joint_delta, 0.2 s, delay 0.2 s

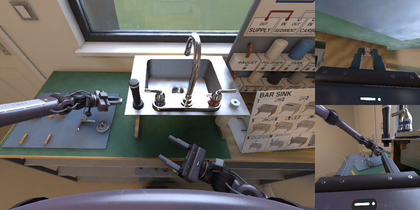R joints -32 59 -35 129 6 33 20, 290 -34 184, 46 86 19, 88 -47 0, 66. L joints 79 55 -121 78 4 30 -109, 600 216 56, 42 -73 -53, 87 50 0, 23. Torso joints 763. Base. Head 0 53. Camera 128 -1 646, 60 0 -80, 0 -100 0

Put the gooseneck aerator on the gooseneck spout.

L516505497510487507497477 B500500500
